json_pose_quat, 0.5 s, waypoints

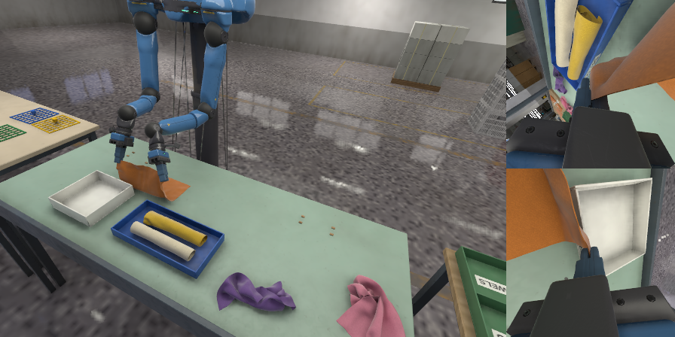R 569 -16 141, 54 9 -84, 84 4 54, 2. L 567 250 138, 47 56 -69, -77 -13 -63, 6. Base. Camera 1186 912 824, -75 -31 -58, -43 90 8
{"right": {"position": [0.569, -0.016, 0.141], "rotation": [0.172, 0.657, 0.699, 0.224], "gripper": 0.002}, "left": {"position": [0.567, 0.250, 0.138], "rotation": [0.395, -0.752, 0.527, -0.033], "gripper": 0.006}, "base": [0.000, 0.000, 0.000]}

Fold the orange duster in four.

{"right": {"position": [0.534, -0.017, 0.118], "rotation": [0.213, 0.629, 0.704, 0.253], "gripper": 0.000}, "left": {"position": [0.532, 0.250, 0.115], "rotation": [0.380, -0.834, 0.388, -0.096], "gripper": 0.000}}
